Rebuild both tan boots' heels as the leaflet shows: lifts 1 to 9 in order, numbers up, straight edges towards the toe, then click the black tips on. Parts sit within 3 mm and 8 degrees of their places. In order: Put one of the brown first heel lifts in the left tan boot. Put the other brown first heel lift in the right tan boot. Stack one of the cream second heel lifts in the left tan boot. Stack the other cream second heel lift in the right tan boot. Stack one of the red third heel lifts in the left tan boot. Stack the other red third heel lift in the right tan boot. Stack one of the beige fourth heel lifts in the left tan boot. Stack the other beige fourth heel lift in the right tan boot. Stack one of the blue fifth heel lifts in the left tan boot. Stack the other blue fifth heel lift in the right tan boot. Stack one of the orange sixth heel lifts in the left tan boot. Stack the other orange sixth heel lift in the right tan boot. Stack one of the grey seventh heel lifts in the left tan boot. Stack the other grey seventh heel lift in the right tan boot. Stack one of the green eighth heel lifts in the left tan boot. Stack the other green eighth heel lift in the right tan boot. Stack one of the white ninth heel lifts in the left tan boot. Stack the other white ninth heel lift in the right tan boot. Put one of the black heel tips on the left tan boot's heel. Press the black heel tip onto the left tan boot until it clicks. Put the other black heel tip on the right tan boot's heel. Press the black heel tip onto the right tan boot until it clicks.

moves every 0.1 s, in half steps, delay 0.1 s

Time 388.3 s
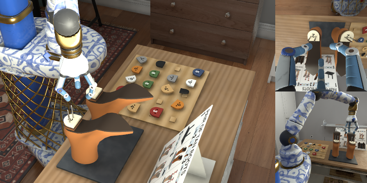C542 R449700475500600499578501562056t500464646i531518646m469518647e429628559

R599486581
R601498582500502500500
R601512582
R596530578e560516510
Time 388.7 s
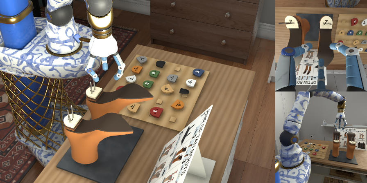C542 R473697494500600499579501561056t500464646i531518646m469518647e433623572

R592544575503500499500
R587562571503502499500
R579578564
R567592555
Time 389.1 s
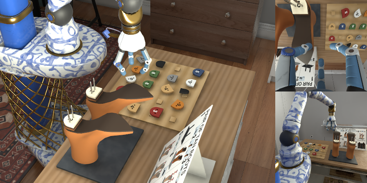C542 R493707510500600500580501560056t500464646i531518646m469518647e440625576

R557604548
R546614537501502498500
R534620529
R524622521
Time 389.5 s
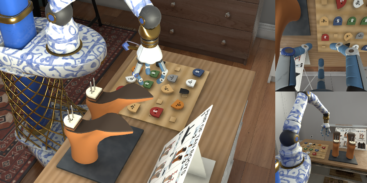C542 R506730519500600500580500559056t500464646i531518646m469518647e451631574

R516618514
R508602507
R501580503e557562476
R497552501
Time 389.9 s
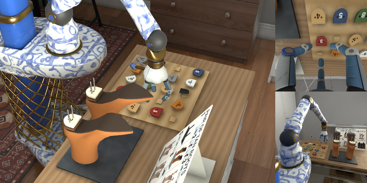C542 R509754522500600500581500559056t500464646i531518646m469518647e460639570

R497532501
R496518499
R496510501
R496504501
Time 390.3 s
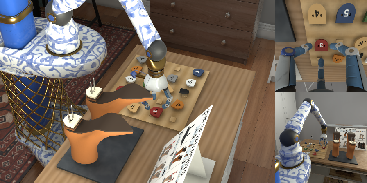C542 R509760522500600500581500559056t500464646i531518646m469518647e462642569

hold
hold
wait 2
R499522502
R499542502
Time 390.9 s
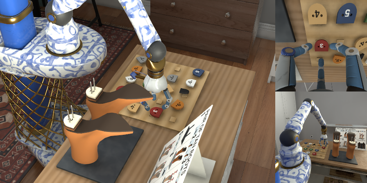C542 R509761522500600500581500559056t500464646i531518646m469518647e462642568

R499548502
R497538501
R496522501
hold
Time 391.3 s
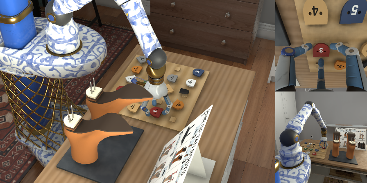C542 R509769522500600500581500559056t500464646i531518646m469518647e465646566

hold
R497500501
Rt500502500i498499500m503498500
R497502501t500508500i496498500m505497500
Rt500504500
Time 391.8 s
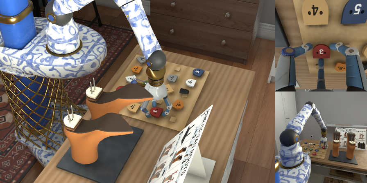C542 R509770522500600500581500559053t500465646i530517646m470517647e465647566

R497502501t500504500i496498500m505497500
R497502501t500499500i496498500
Rt500501500i499499500m502499499
R497498501t500507498i492495497m509495496
R496482501t500513496i485492494m516491493
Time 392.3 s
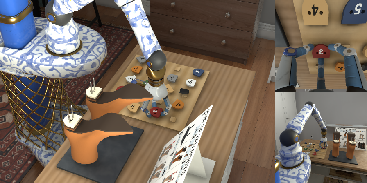C542 R509770522500600500581500559046t500468646i527515647m474515647e465647566

R496456501t500516494i481490491m519489491
R494426500i481490492
R490402499t500514495
R484386498
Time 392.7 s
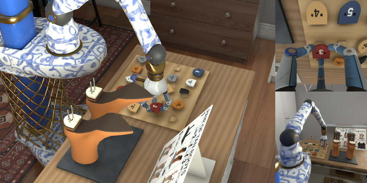C542 R509761522500600500581500559042t500471646i526515646m475514646e462642568

R476376496
R465376490e475476517
R457380485
R445386483
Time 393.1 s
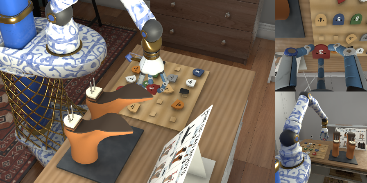C542 R504732520501600500580500559042t500471646i525515646m475514646e447628576

R431392478
R419404472
R408416468
R396436464
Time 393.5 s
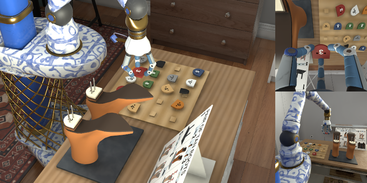C542 R489710515501600500580499559042t500471646i525515646m475514646e433621580

R387454460
R383478459
R389500461499498502500
R409518468
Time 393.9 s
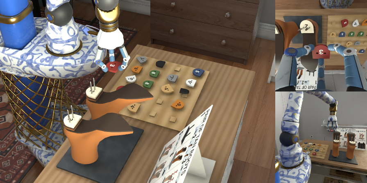C542 R469702508501600500580499559042t500471646i525515646m475514646e425619581

R432528476
R458528485
R475520491
R486514497
